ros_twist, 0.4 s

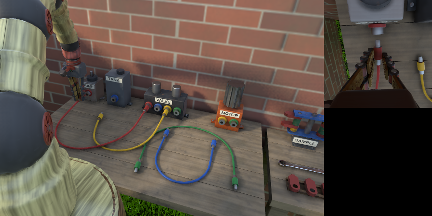R 705 375 68, 5 0 -100, 1 -100 0, 18. Base. Camera -181 -309 693, 81 24 -54, 31 -95 4

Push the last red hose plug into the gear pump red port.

twist: {linear: {x: 0.041, y: -0.001, z: 0.002}, angular: {x: 0.00, y: 0.00, z: 0.00}}
gripper: {position: 0.009}
cmd_vel: {linear: {x: 0.000, y: 0.000}, angular: {z: 0.000}}
